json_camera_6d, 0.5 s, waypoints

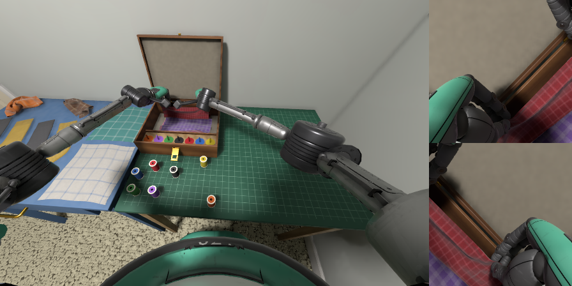R -60 -179 703, 1 32 95, -18 -93 32, 0, tips 15 40 122, 20 53 125, 4 53 124, -12 49 122, -28 51 109. L -234 -190 712, 0 32 95, -27 91 -31, 0, tips 15 -40 123, 21 -53 126, 4 -52 124, -13 -47 122, -28 -49 109. Base. Head 0 48. Camera 549, 0 -61 -79
{"right": {"position": [-0.060, -0.179, 0.703], "rotation": [-0.983, 0.176, -0.048, -0.182, -0.931, 0.316], "gripper": 0.000, "thumb": [0.015, 0.040, 0.122], "index": [0.020, 0.053, 0.125], "middle": [0.004, 0.053, 0.124], "ring": [-0.012, 0.049, 0.122], "little": [-0.028, 0.051, 0.109]}, "left": {"position": [-0.234, -0.190, 0.712], "rotation": [0.962, 0.257, -0.092, -0.272, 0.911, -0.310], "gripper": 0.000, "thumb": [0.015, -0.040, 0.123], "index": [0.021, -0.053, 0.126], "middle": [0.004, -0.052, 0.124], "ring": [-0.013, -0.047, 0.122], "little": [-0.028, -0.049, 0.109]}, "base": [0.000, 0.000, 0.000], "head": [0.000, 0.839]}

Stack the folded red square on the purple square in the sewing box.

{"right": {"position": [-0.060, -0.170, 0.703], "rotation": [-0.983, 0.176, -0.049, -0.182, -0.930, 0.319], "gripper": 0.001, "thumb": [0.016, 0.049, 0.119], "index": [0.020, 0.046, 0.122], "middle": [0.004, 0.052, 0.124], "ring": [-0.012, 0.049, 0.122], "little": [-0.027, 0.051, 0.109]}, "left": {"position": [-0.234, -0.182, 0.712], "rotation": [0.962, 0.255, -0.097, -0.273, 0.904, -0.328], "gripper": 0.001, "thumb": [0.017, -0.052, 0.119], "index": [0.020, -0.043, 0.123], "middle": [0.004, -0.051, 0.124], "ring": [-0.013, -0.047, 0.122], "little": [-0.028, -0.050, 0.109]}, "base": [0.000, 0.000, 0.001], "head": [-0.001, 0.839]}
